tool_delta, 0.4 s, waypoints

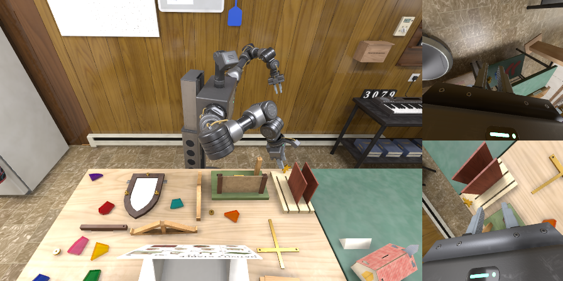R 333 629 643, 41 91 -2, -39 16 -91, 39. L 528 629 1415, 37 91 -18, 85 -41 -32, 21. Base. Camera 882, 1 62 79, 100 -1 0

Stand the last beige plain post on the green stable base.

R499500499500500500500 L500499499500500500500 B604500501
